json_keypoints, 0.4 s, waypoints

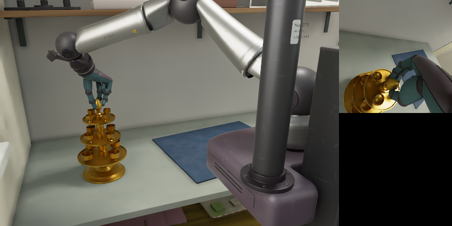R 559 379 270, 0 0 -100, 72 -69 0, 22, tips 11 28 124, 24 64 125, 6 65 125, -10 43 56, -22 42 51. Base. Camera -417 456 569, 89 -31 -34, -33 -94 -1
{"arm": {"points": [558.5, 379.5, 389.7, 543.5, 393.7, 269.7, 573.9, 364.7, 269.8], "thumb": [11.1, 27.7, 123.9], "index": [24.3, 63.9, 125.4], "middle": [5.9, 65.3, 125.5], "ring": [-10.0, 43.1, 55.6], "little": [-21.8, 41.6, 50.9]}, "base": [0.0, 0.0, 0.000]}

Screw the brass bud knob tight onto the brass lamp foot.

{"arm": {"points": [558.4, 379.7, 400.4, 536.8, 400.2, 280.3, 580.2, 358.6, 280.5], "thumb": [13.7, 18.7, 123.8], "index": [23.9, 74.7, 125.3], "middle": [5.8, 74.2, 125.3], "ring": [-10.0, 41.0, 61.3], "little": [-21.3, 39.5, 55.4]}, "base": [-0.2, 0.1, 0.000]}
